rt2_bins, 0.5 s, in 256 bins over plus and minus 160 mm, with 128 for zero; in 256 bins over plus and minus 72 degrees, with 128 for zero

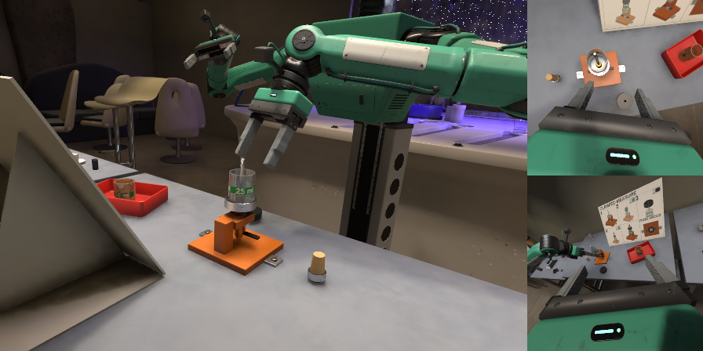R 537 -165 324, 69 63 -36, 57 -77 -28, 110. L 654 222 148, 49 -1 -87, -3 -100 0, 78. Camera 1006 665 275, -62 -74 -28, -78 63 6

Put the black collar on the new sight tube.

0 128 128 128 128 128 128 0 97 97 69 128 128 119 74
